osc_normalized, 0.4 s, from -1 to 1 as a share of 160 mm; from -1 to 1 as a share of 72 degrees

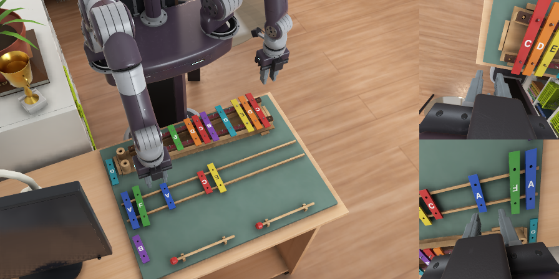R 454 -187 89, 0 2 -100, -4 -100 -2, 36. L 253 281 117, 0 -1 -100, 0 -100 1, 25. Base. Camera 1063 -299 1189, -51 23 -83, 40 92 1

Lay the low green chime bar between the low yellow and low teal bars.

[0.125, -0.341, -0.124, 0.000, 0.000, -0.009, 0.24, 0.000, -0.002, 0.001, 0.000, 0.000, 0.000, 0.47, 0.000, 0.000, 0.000]
